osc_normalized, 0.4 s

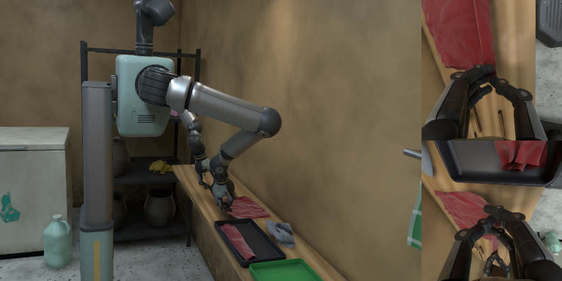R 420 11 67, 32 28 -90, -94 -1 -34, 0, tips 0 -2 144, 23 -5 144, 0 12 150, -23 -3 145. L 419 243 66, 33 -17 -93, -90 24 -37, 0, tips 0 4 142, 23 -5 145, 0 -12 147, -23 -4 145. Base. Camera -110 -1334 691, 30 93 -23, 95 -29 6

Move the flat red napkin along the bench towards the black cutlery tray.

[-0.172, -0.001, -0.090, -0.066, 0.032, -0.023, 1.00, 0.000, 0.000, 0.000, 0.000, 0.000, 0.000, 0.000, 0.000, 0.000, 0.000, 0.000, 0.000, -0.168, 0.000, -0.089, 0.075, 0.028, 0.025, 1.00, 0.000, 0.000, 0.000, 0.000, 0.000, 0.000, 0.000, 0.000, 0.000, 0.000, 0.000, 0.000, 0.000, 0.000, 0.000]
